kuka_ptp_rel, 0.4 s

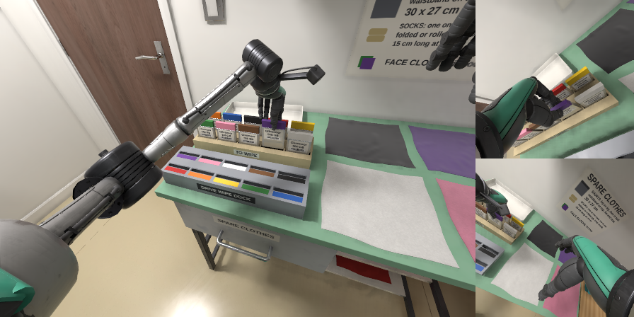R joints 105 41 -52 108 -111 110 -126, 511 -145 1129, 0 0 -100, 100 0 0, 96, tips 15 -12 123, 21 106 124, 4 106 125, -13 107 122, -28 104 102. L joints 78 24 -48 83 36 -88 38, 668 112 934, 1 1 -100, -100 2 -1, 4, tips 16 -32 125, 24 -50 125, 5 -51 123, -14 -50 122, -28 -50 110. Torso joints 179. Base. Head 20 30. Camera 176 31 1230, 69 30 -66, 33 -94 -7

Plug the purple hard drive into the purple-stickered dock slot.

R: PTP_REL {A1 0.05, A2 -0.09, A3 -0.04, A4 -0.04, A5 -0.03, A6 0.04, A7 0.03}
L: PTP_REL {A1 -0.87, A2 4.39, A3 3.41, A4 11.97, A5 2.62, A6 -8.40, A7 2.68}
L: GRIP(0.0)
L: SET_index({index_x -0.5, index_y 1.3, index_z -0.3})
L: SET_ring({ring_x 0.5, ring_y 1.2, ring_z -0.7})
